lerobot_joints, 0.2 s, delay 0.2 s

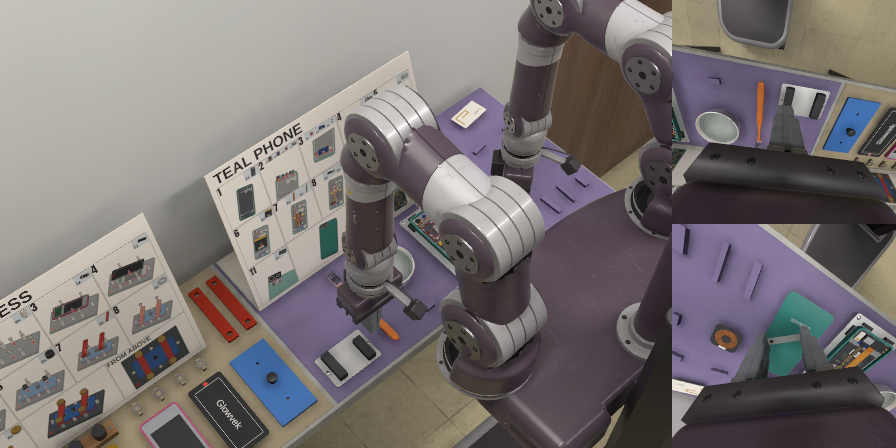R joints -2 29 48 103 17 0 -56, 336 -182 42, 0 0 -100, -65 76 0, 44. L joints 3 8 58 112 -7 1 4, 286 200 93, 1 0 -100, 1 100 0, 0. Torso joints 795. Base. Camera -296 679 1401, 48 -35 -81, -63 -77 -4
{"right_j1.pos": -1.6, "right_j2.pos": 29.2, "right_j3.pos": 47.6, "right_j4.pos": 103.3, "right_j5.pos": 17.2, "right_j6.pos": -0.4, "right_j7.pos": -56.1, "right_grip.pos": 46, "left_j1.pos": 2.8, "left_j2.pos": 8.3, "left_j3.pos": 57.7, "left_j4.pos": 112.4, "left_j5.pos": -7.4, "left_j6.pos": 1.2, "left_j7.pos": 4.2, "left_grip.pos": 0, "t1.pos": 794.9, "forward.pos": 0.0, "left.pos": 0.0, "turn_left.pos": 0.0}

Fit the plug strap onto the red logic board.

{"right_j1.pos": -19.0, "right_j2.pos": 48.3, "right_j3.pos": 15.8, "right_j4.pos": 113.2, "right_j5.pos": -4.5, "right_j6.pos": 3.4, "right_j7.pos": 13.8, "right_grip.pos": 43, "left_j1.pos": 2.8, "left_j2.pos": 8.4, "left_j3.pos": 56.9, "left_j4.pos": 113.3, "left_j5.pos": -7.2, "left_j6.pos": 0.9, "left_j7.pos": 3.9, "left_grip.pos": 0, "t1.pos": 793.3, "forward.pos": 0.1, "left.pos": 0.0, "turn_left.pos": 0.0}
